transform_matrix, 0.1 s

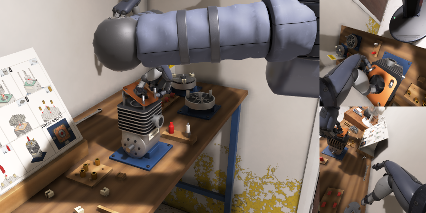R 600 -326 1092, 0 0 -100, 48 88 0, 96, tips 15 -12 123, 24 104 125, 7 106 125, -10 40 66, -21 39 59. L 451 -50 978, 50 19 -85, 52 72 46, 18, tips 17 -24 106, 17 -71 107, 6 -44 75, -10 -40 66, -22 -39 60. Base. Camera 176 841 1380, 24 -88 -42, -97 -25 -1
right matrix: -0.877 0.481 -0.001 0.600 0.481 0.877 -0.003 -0.326 -0.001 -0.003 -1.000 1.092; gripper: 0.096; thumb: 0.015 -0.012 0.123; index: 0.024 0.104 0.125; middle: 0.007 0.106 0.125; ring: -0.010 0.040 0.066; little: -0.021 0.039 0.059
left matrix: -0.695 0.521 0.495 0.451 0.671 0.718 0.186 -0.050 -0.259 0.462 -0.849 0.978; gripper: 0.018; thumb: 0.017 -0.024 0.106; index: 0.017 -0.071 0.107; middle: 0.006 -0.044 0.075; ring: -0.010 -0.040 0.066; little: -0.022 -0.039 0.060
base: 0.000 0.000 0.000

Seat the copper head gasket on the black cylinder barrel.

right index: 0.024 0.105 0.124
left matrix: -0.695 0.521 0.496 0.451 0.671 0.717 0.186 -0.050 -0.259 0.462 -0.848 0.978; gripper: 0.012; thumb: 0.018 -0.028 0.106; index: 0.018 -0.066 0.107; little: -0.021 -0.039 0.060
